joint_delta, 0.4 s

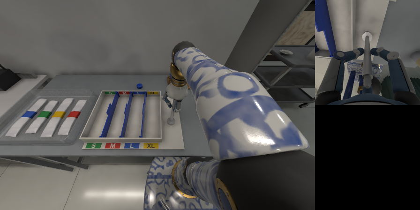R joints 24 -16 31 116 8 79 115, 329 70 162, -1 -1 -100, -36 -93 1, 19, tips 0 -18 146, 14 9 146, -15 9 146. Torso joints 463. Base. Head 0 52. Camera 16 151 569, 62 0 -78, 0 -100 0

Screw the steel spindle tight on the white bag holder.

R400512422502477494017503t500499500i502501500m499501500 E499499
